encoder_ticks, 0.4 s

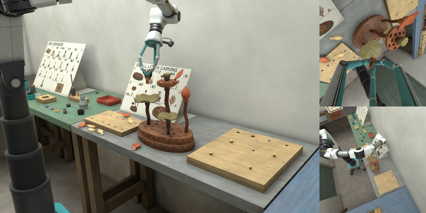R joints 99 25 -126 62 -65 99 2, 515 -223 282, -48 -24 -84, -75 -38 54, 4, tips 0 -13 199, 3 4 199, -5 4 199. Torso joints 487. Base. Camera -303 -1208 543, 63 71 -31, 74 -68 -4
3179,2335,613,2753,1312,3179,2074,4,0,-13,199,3,4,199,-5,4,199,487,0,0,2048

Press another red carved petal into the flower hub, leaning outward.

3213,2337,590,2644,1251,3258,1856,4,0,0,195,-12,-6,192,9,-5,192,487,0,0,2048
